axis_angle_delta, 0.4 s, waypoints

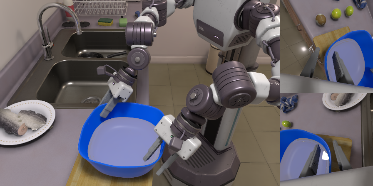R 704 164 242, 65 2 -76, -14 -98 -14, 39. L 652 429 246, 59 -4 -80, 30 -91 27, 40. Camera 843 743 785, -35 -70 -62, -90 45 0

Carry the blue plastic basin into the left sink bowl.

right position: 0.3 0.0 -0.9; rotation: 0.04 -0.98 0.20 0.3; gripper: 3.6
left position: 0.6 -0.3 -1.6; rotation: -0.26 -0.88 0.40 0.1; gripper: 2.5
